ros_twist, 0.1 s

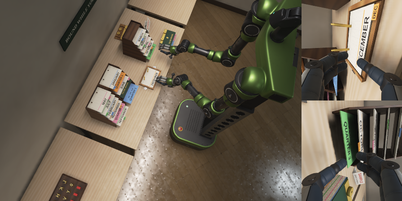R 580 -265 99, 91 -2 -42, 42 -1 91, 18, tips 0 -18 145, 12 17 147, -12 17 147. L 518 -4 56, 90 -2 -43, -43 1 -90, 17, tips 0 18 145, 12 -15 146, -12 -15 146. Base. Camera 434 808 1723, 5 -35 -94, -94 -32 7

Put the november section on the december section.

right_twist: {linear: {x: -0.002, y: 0.005, z: 0.003}, angular: {x: 0.00, y: 0.00, z: 0.00}}
right_gripper: {position: 0.018}
right_thumb: {thumb_x: 0.000, thumb_y: 0.000, thumb_z: 0.000}
right_index: {index_x: 0.000, index_y: 0.000, index_z: 0.000}
right_middle: {middle_x: 0.000, middle_y: 0.000, middle_z: 0.000}
left_twist: {linear: {x: 0.066, y: 0.206, z: 0.046}, angular: {x: 0.00, y: 0.00, z: 0.00}}
left_gripper: {position: 0.018}
left_thumb: {thumb_x: 0.000, thumb_y: 0.000, thumb_z: 0.000}
left_index: {index_x: 0.000, index_y: -0.010, index_z: 0.001}
left_middle: {middle_x: 0.000, middle_y: 0.000, middle_z: 0.000}
cmd_vel: {linear: {x: 0.000, y: 0.000}, angular: {z: 0.00}}
